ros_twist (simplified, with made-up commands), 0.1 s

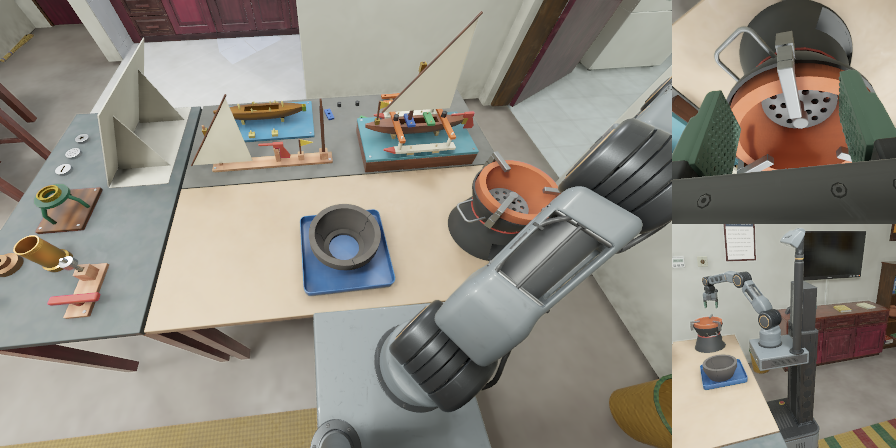R 386 -460 273, 0 0 -100, -94 34 -1, 70. Base. Head -5 57. Camera 10 152 739, 54 -4 -84, -8 -100 -1

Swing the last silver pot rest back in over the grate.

twist: {linear: {x: -0.023, y: -0.069, z: 0.127}, angular: {x: 0.00, y: 0.00, z: 0.00}}
gripper: {position: 0.070}
cmd_vel: {linear: {x: 0.000, y: 0.000}, angular: {z: 0.00}}
head: {pan: 0.00, tilt: 0.00}
